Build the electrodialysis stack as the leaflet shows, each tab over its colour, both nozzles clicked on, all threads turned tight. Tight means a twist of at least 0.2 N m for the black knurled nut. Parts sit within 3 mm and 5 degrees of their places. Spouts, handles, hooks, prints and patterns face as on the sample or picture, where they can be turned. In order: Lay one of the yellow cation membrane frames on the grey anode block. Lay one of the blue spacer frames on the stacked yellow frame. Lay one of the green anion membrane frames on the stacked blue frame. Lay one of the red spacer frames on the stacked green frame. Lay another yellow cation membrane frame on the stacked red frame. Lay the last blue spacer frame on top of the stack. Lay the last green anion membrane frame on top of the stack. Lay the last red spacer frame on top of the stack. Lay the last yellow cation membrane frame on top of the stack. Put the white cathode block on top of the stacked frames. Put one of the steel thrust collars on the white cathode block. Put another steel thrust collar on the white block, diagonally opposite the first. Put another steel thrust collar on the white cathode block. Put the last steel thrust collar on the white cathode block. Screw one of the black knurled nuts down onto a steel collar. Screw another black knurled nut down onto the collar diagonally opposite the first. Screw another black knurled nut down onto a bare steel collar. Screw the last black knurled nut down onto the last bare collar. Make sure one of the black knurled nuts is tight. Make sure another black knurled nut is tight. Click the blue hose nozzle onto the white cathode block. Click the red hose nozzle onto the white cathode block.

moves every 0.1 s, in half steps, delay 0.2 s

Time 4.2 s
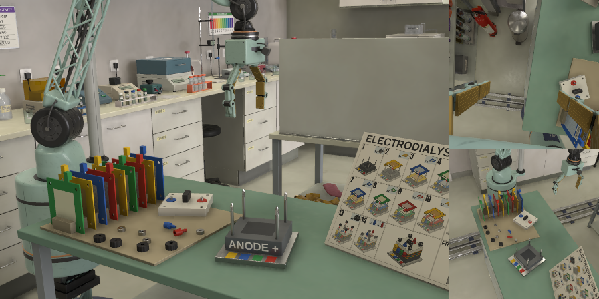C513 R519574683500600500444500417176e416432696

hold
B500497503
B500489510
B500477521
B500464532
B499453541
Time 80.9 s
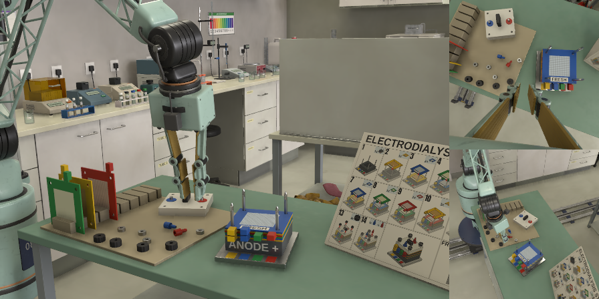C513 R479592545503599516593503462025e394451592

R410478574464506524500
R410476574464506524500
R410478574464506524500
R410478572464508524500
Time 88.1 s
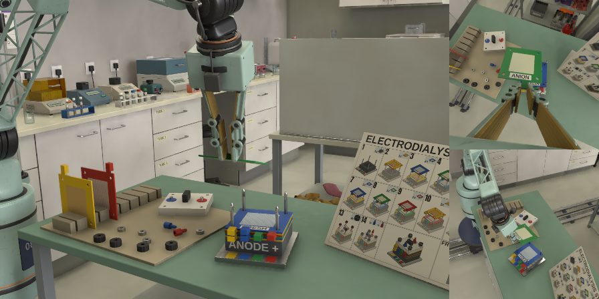C513 R505568535507594534595504468016e408468578

R532532488517500487500
R518542491
R509538496
R504520499500500500500
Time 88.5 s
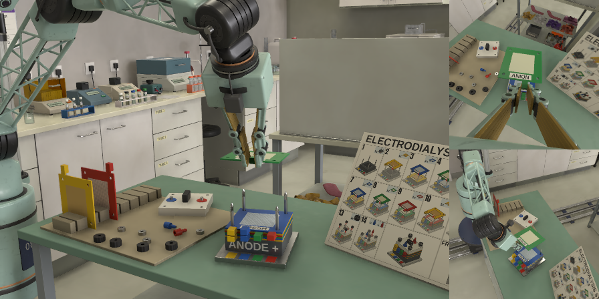C513 R516572530514586550596501471016e415484565

R500506500
hold
hold
hold
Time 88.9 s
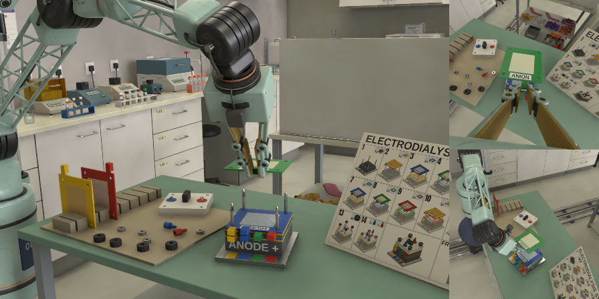C513 R517577529515585550596500471016e416486563

R500526500
R500552500502500499500
R500570500504502499500
R497564499
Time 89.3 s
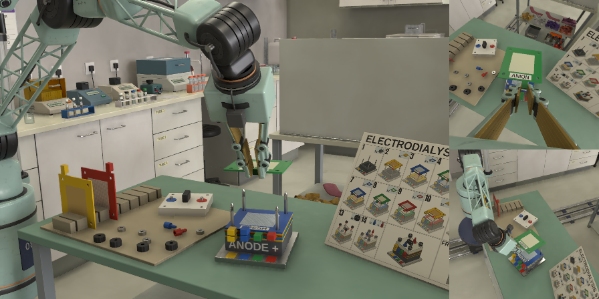C513 R517578529515585550596500471016e416486563

R500552500
R500544500500500500500
R500536500
R500534500
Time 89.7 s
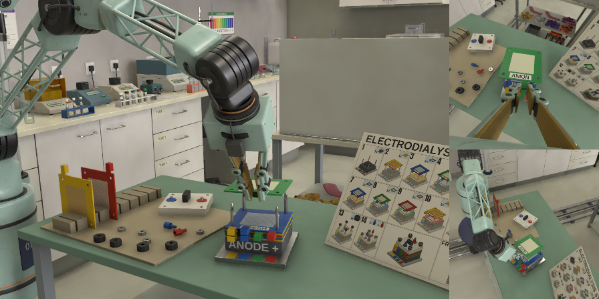C513 R517591529516584552596500470016e418490561

R500534500
R500540500
R500546500
R500550500
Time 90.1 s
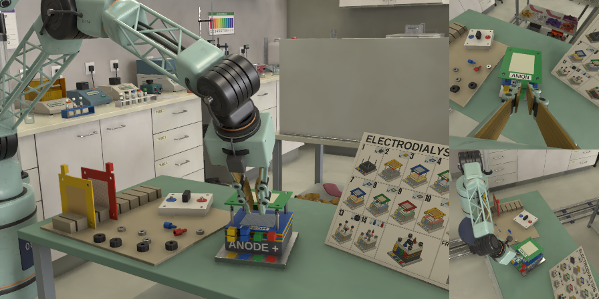C513 R517599529516584552596500471016e419493560

R500542500
R500528500
R500512500
hold
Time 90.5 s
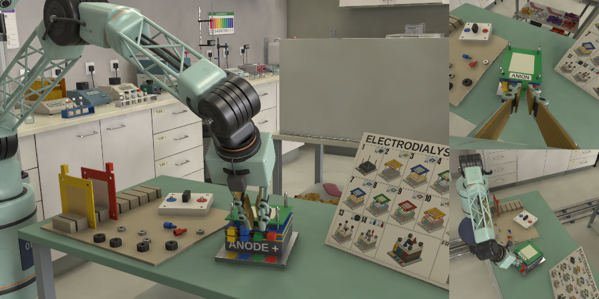C513 R517609529516584552596500471016e421496558

hold
hold
R500498500500500500510
R500500500500500500508
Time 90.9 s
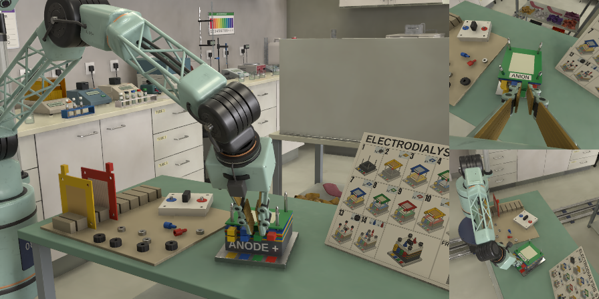C513 R517610529516584552596500471016e421496558

hold
hold
hold
hold
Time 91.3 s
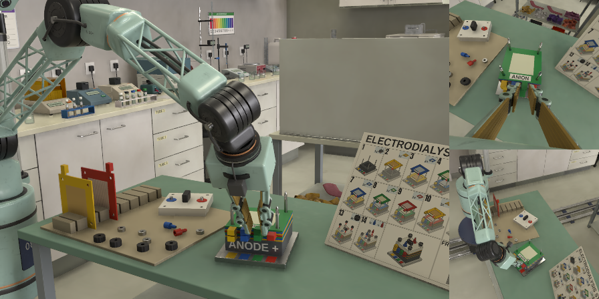C513 R517610529516584552596500471025e421496558

R496474491
R492450484
R481432488494500502500
R469440503491502505500
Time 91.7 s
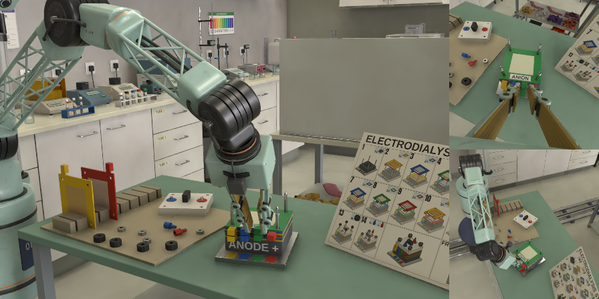C513 R517607528516584552596500471025e421496558

R453456528482504509500
R439476549475504514500
R432486568470504516500
R426488571467504519500
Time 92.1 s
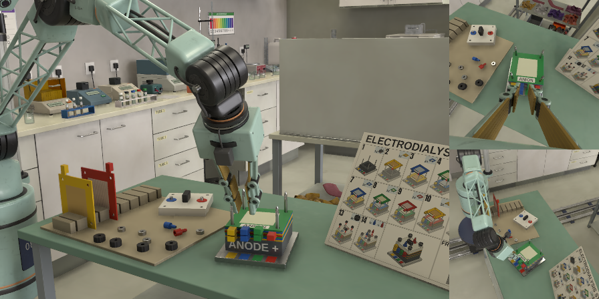C513 R509597530514589544595501468025e415484564

R421484573467504521500
R419484575465506522500
R420484577465506522500
R421482581464504522508
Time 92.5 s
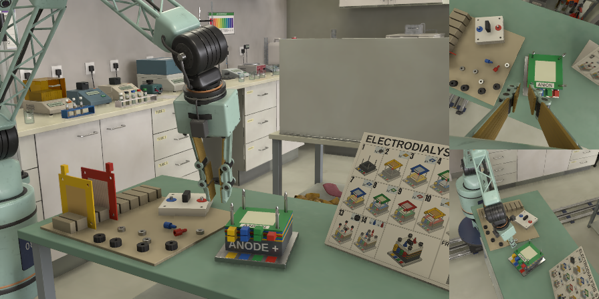C513 R494594544506597524593503464025e405462584

R424482582464504524500
R427480585466506523500
R430478586466506523500
R432478587468506523500
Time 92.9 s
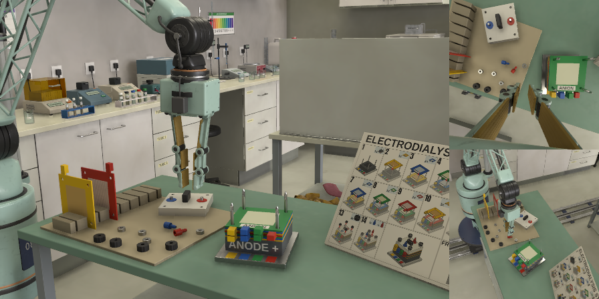C513 R480591559496600502591504459025e394446606

R434478587467506521500
R432478586468508523500
R431476588468508523500
R434478587468508523500
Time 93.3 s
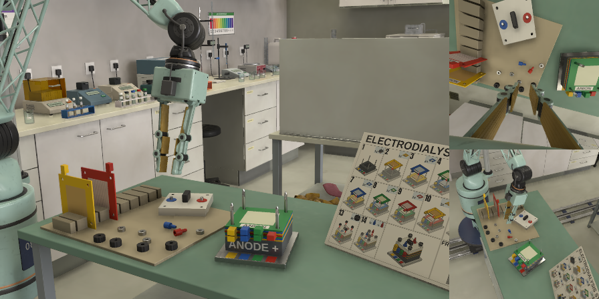C513 R464586578483595476588504453032e387438625

R432476587468508523500
R433478589468508523500
R433478589468508523500
R432476587468508523500
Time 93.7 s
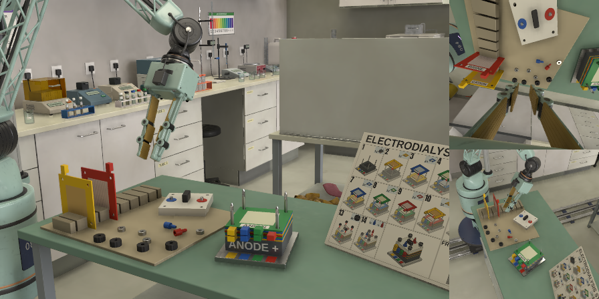C513 R450581596470584455586503448033e384435641

R441480576468510523500
R447486565470510522500
R457498550477510519500
R458508537484508515500
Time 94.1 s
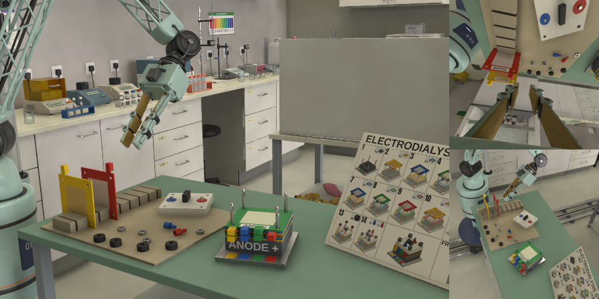C513 R436577612459567438583499445032e387436655

R466526517
R474538504
R483534494
R492518497
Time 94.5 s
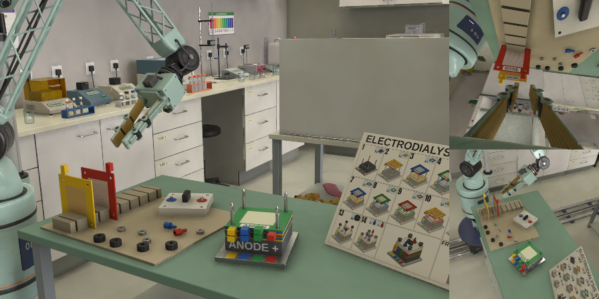C513 R429580618453557433582499443032e393440662

R497504499
hold
hold
hold
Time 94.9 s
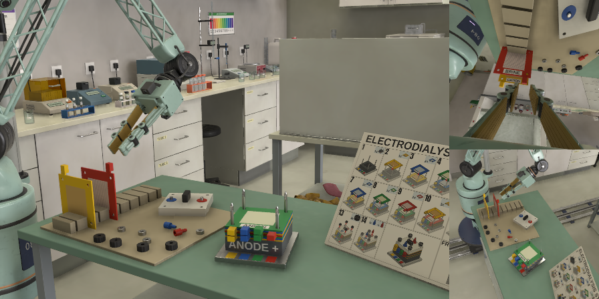C513 R427583617452557433581500442033e396441662

R493512492500500500494
R487524483
R483530477
R483524477
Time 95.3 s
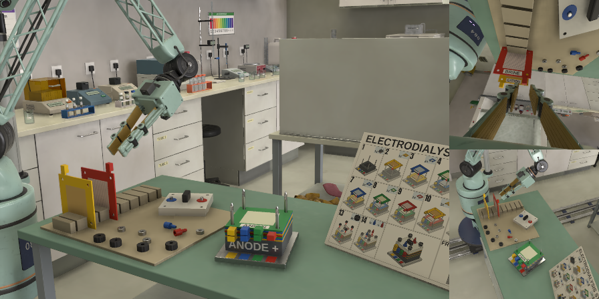C513 R426585616452558434581500441028e396441662

R483520478
R487516482
R492508490
R497502497
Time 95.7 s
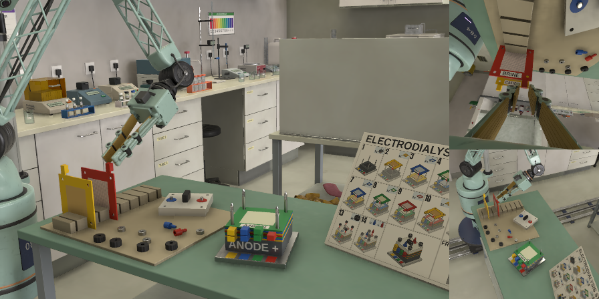C513 R423590612452557434581500441026e399442660

hold
R500500500500500500486
hold
hold
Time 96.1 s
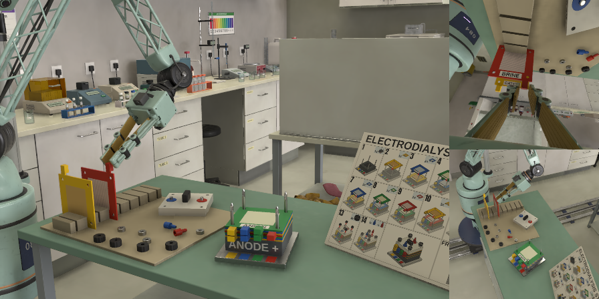C513 R422590611452558434581500442026e399442659

hold
hold
R500500500500500500494
hold
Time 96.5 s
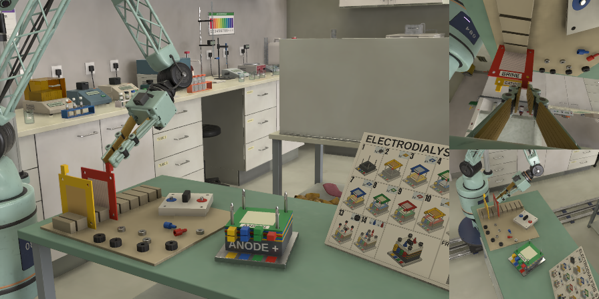C513 R422590611452557434581500441016e399442659

hold
R500474500
R502444499
R503416497509500495500
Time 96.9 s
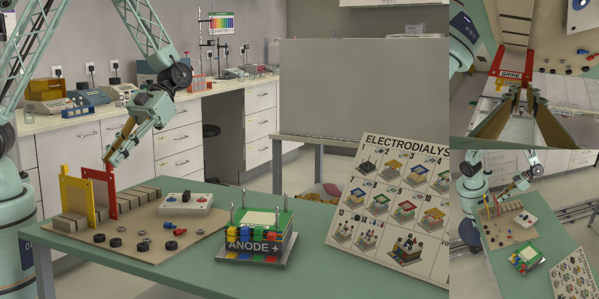C513 R422590611452557434581500441016e399442659

R510406492516498492500
R535422474523496487500
R567454451525494486500
R589482435525494488500
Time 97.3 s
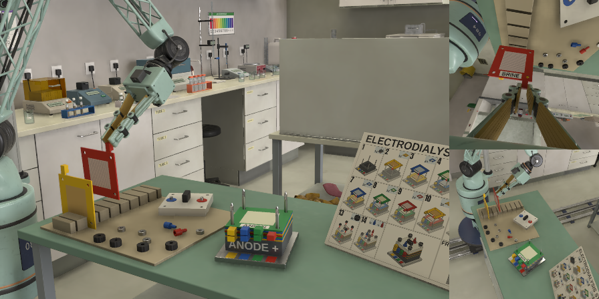C513 R423573610455565439582502442016e383434656

R594492431525494486500
R594496431523492483500
R592496431521490481500
R589498430523490481500
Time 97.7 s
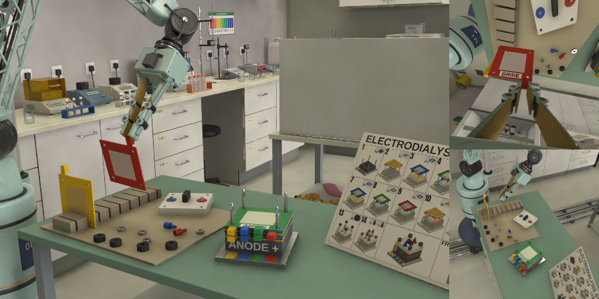C513 R441568597462580453583507445016e377432646

R587500429527490481500
R585504425529492481500
R587504424530492478500
R588504422530492478500
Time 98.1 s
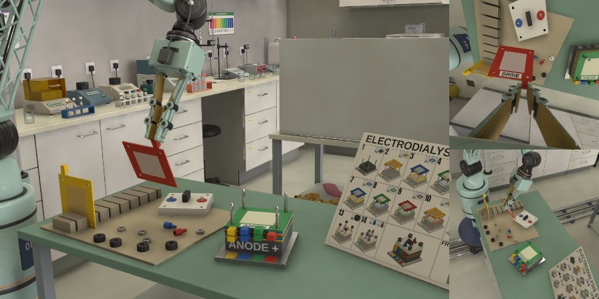C513 R457568585472590466586508450016e381434636

R588504422530492478500
R588506422530492478500
R586504423530494478500
R586506423531494480500
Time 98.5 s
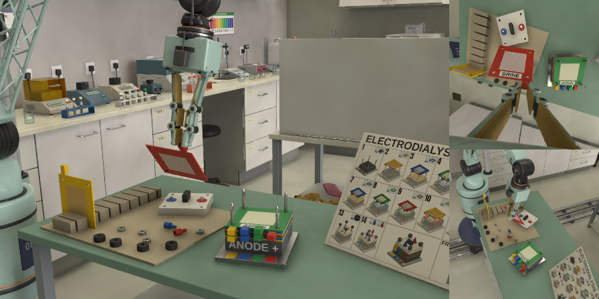C513 R475568570484598487589509455016e388439621

R588506422533494479500
R588506422533494479500
R586506423533494479500
R585506425532494477500
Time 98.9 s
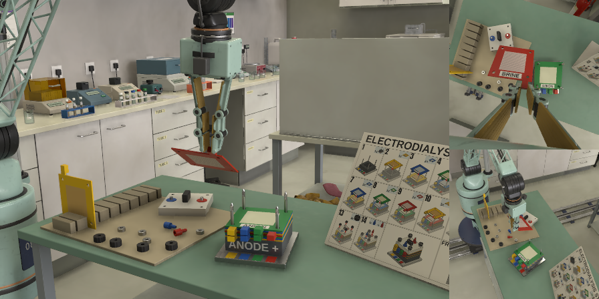C513 R495568553497599512592508462016e398449603

R582508428531496480500
R573506434529496481500
R569508440528496483500
R559510448524498485500
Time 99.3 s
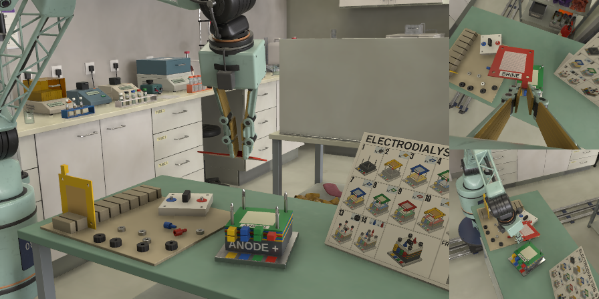C513 R512568538507594534595504468016e411468582

R551518459522498485500
R532530473517498489500
R520544484
R511542494
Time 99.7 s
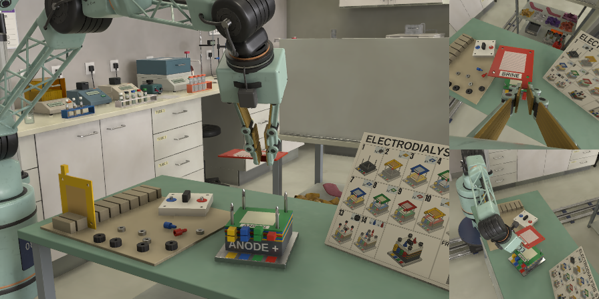C513 R523570528513587548596501471016e420489565

R504526499
hold
hold
hold
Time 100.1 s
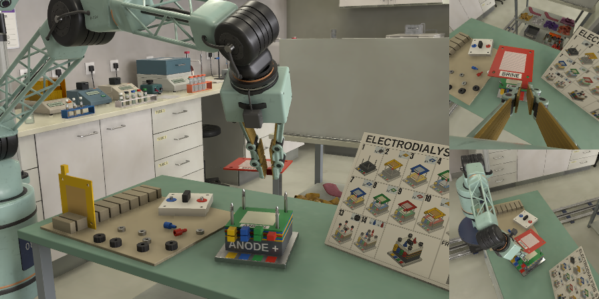C513 R525577527515585551596500471016e422496560

hold
R500528500502500499500
R500554500
R500570500504500499500
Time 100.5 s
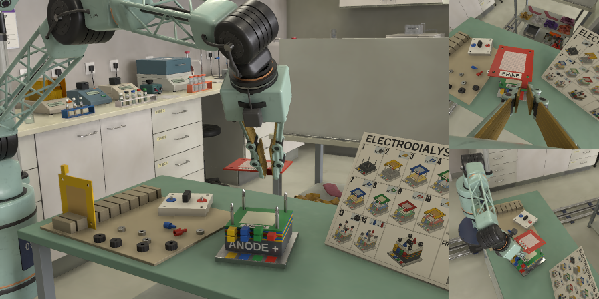C513 R525577527515585550596500471016e422495561

R500562500
R499554498
R500546500
R498536501
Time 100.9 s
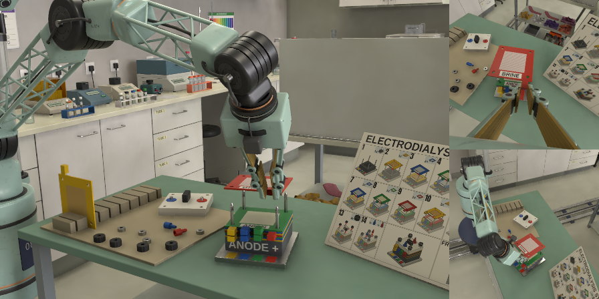C513 R525590527516584552596500471016e423498559

R500532500
R499532498
R500538500
R500544500
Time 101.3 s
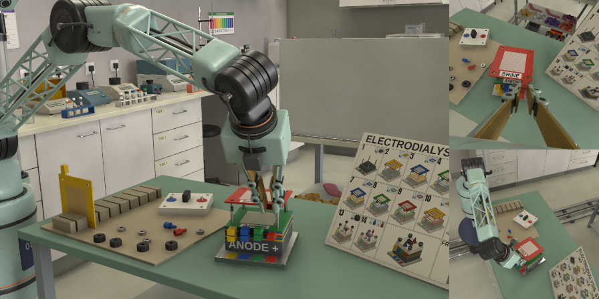C513 R525597527516584551596500471016e424500558

R500546500
R500540500
R500526500
R499512498
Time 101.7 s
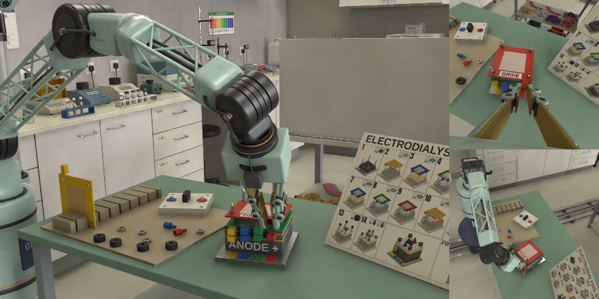C513 R525607527516584552596500471016e425503557

hold
hold
R500500500
R500500500500500500510
R500502500500500500508
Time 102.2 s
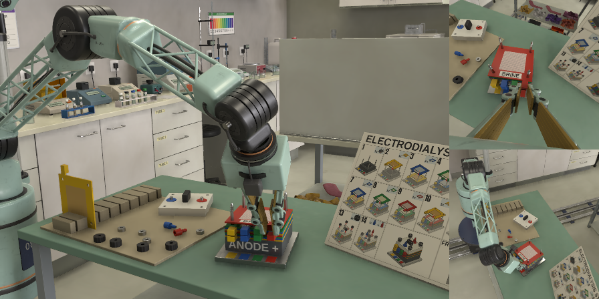C513 R525609527516584551596500471016e425504557

hold
hold
hold
hold
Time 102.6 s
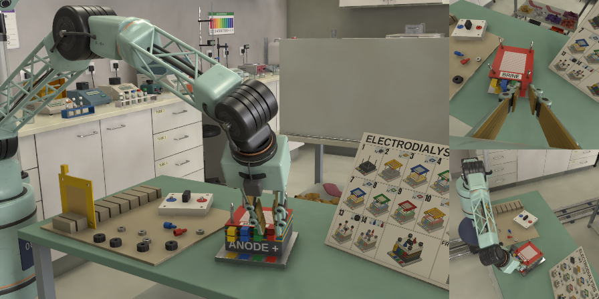C513 R525610527516584551596500471025e425504557

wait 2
R497474493
R492448484
R480430486494500502500
R464440501491502505500
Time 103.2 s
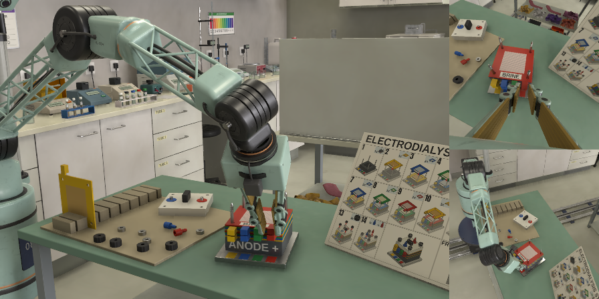C513 R525608526516584552596500471024e425503557

R447458524485502510500
R431478539479504512500
R422488555473504514500
R415488558471504515500
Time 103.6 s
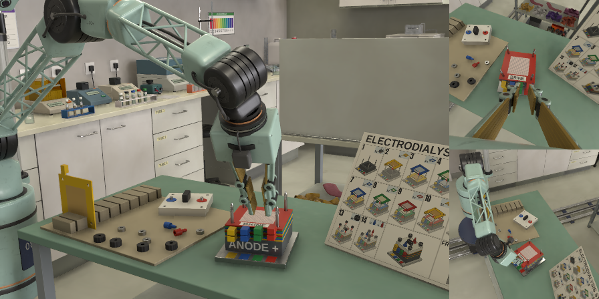C513 R519597525515587548595500470025e419491561

R412486561468502518500
R407486561467504521500
R405484566467504521500
R406486568467504521500
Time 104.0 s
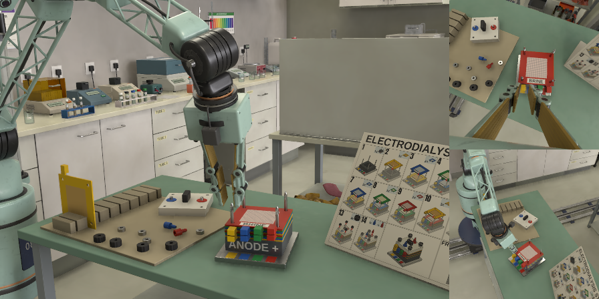C513 R501595537508595529594502466025e408467579

R409486571467502521500
R410484572468504523508
R412482574470504522500
R415482575470504522500
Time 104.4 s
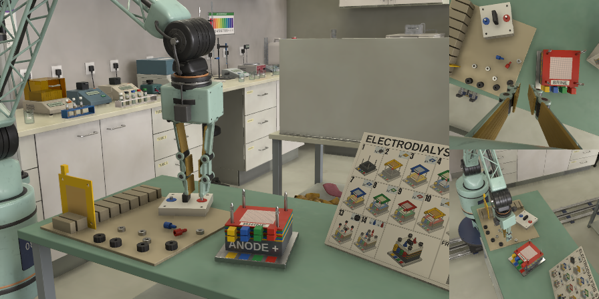C513 R481592550498600507592504461024e396449600

R415482575470504522500
R415484575469506520500
R416482577469506520500
R414482577470506522500
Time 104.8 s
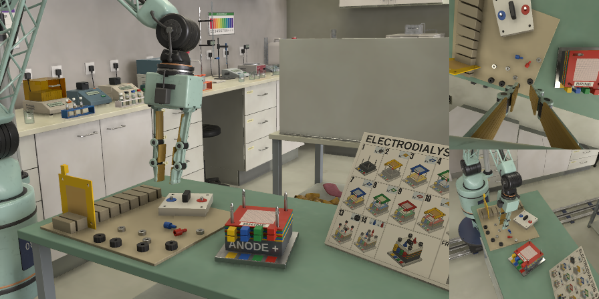C513 R463589565487598485590505457032e386438618

R416482577470506522500
R415484575472508521500
R416482577472508521500
R417482574472508521500
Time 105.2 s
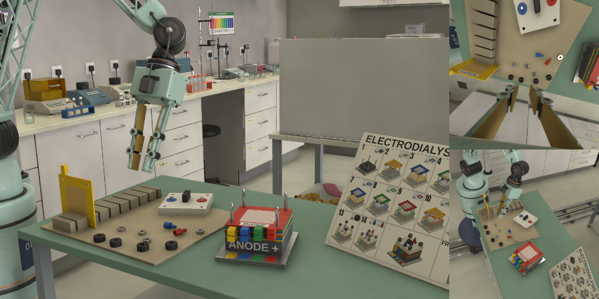C513 R445585580476590464588505453033e378433634

R416482577472508521500
R416484577472508521500
R416484577472510521500
R416482577471510519500
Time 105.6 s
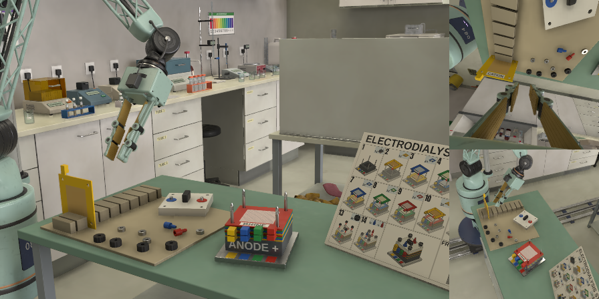C513 R427581596465577447586503448032e375431646

R424484569471510519500
R431488560472510521500
R442498545477510519500
R448510532486510514500
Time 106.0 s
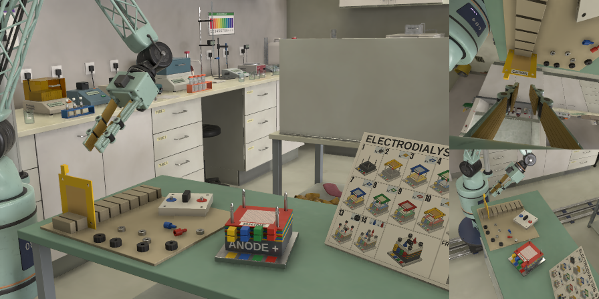C513 R412578609457562434584500446032e378432658

R458526514494508507500
R469538497500506504500
R482530492
R492514495
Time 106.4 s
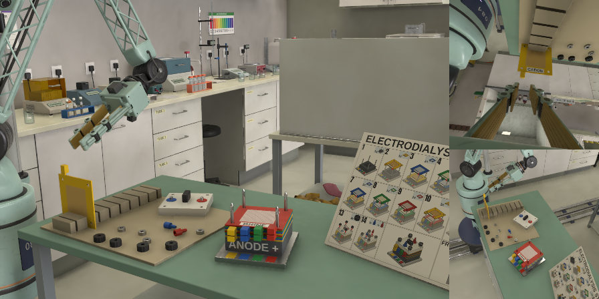C513 R399580617450547427582499443033e386436665

R498504501
hold
hold
hold
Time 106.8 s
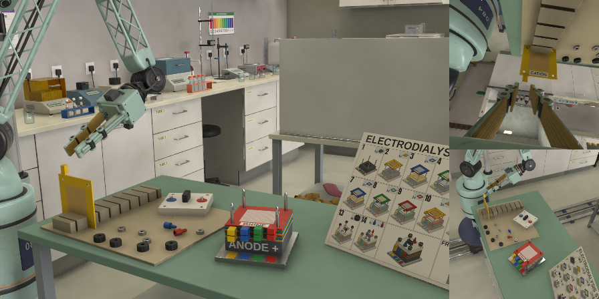C513 R396584616448547428581500441033e390438665

R495510491500500500493
R489522481
R484526474
R480520475
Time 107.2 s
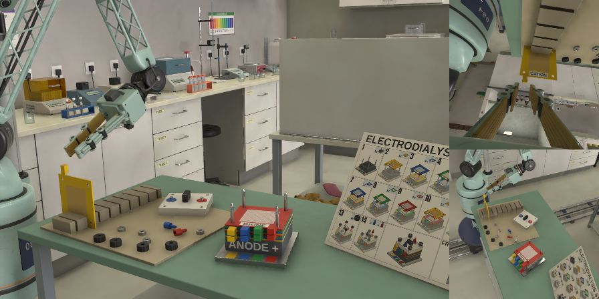C513 R396584616448547429581500441032e390438665

R481516477
R486512480
R491508488
hold
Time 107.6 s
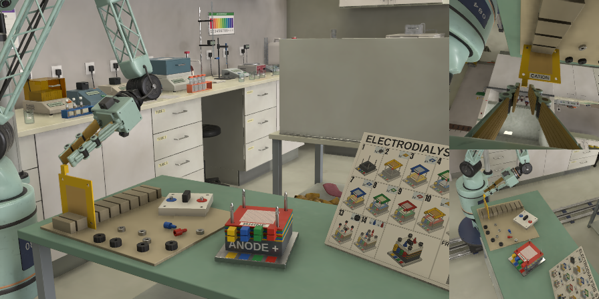C513 R393589610448547429581500441026e394440663

hold
R500498500500500500487
R500500500
hold
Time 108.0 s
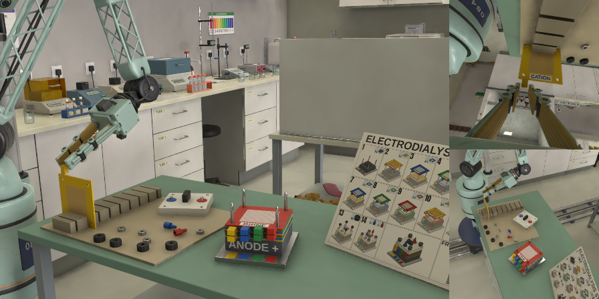C513 R391590609448547429581500441026e394440662

hold
hold
hold
hold
hold
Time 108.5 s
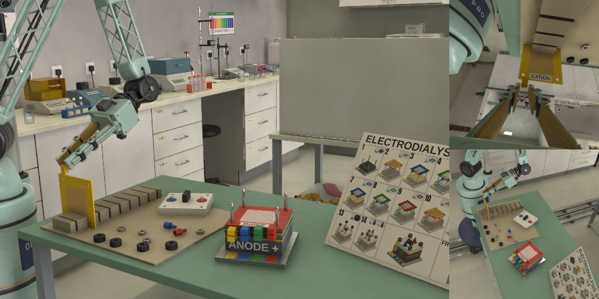C513 R392590609448547429581500441019e394440662

hold
R500500500500500500494
hold
hold
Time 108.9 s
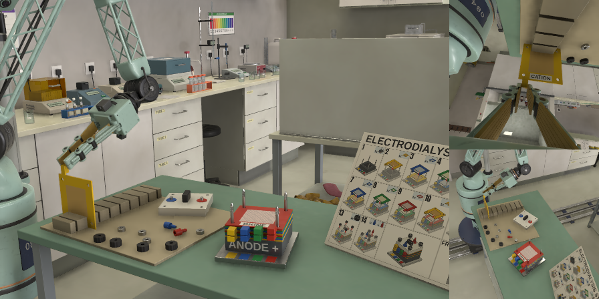C513 R391590609448547429581500441017e394440662

R500472500
R502446499502498499500
R501426497507498495500
R503422497511498494500
